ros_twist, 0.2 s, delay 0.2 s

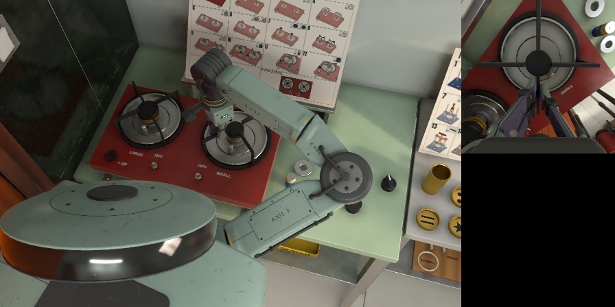R 590 100 900, 0 0 -100, -61 -80 0, 6. Base. Camera 32 -237 1918, 43 24 -87, 41 -91 -5

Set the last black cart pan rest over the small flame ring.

twist: {linear: {x: 0.000, y: 0.000, z: -0.003}, angular: {x: 0.01, y: 0.01, z: 0.00}}
gripper: {position: 0.021}
cmd_vel: {linear: {x: 0.000, y: 0.000}, angular: {z: 0.00}}
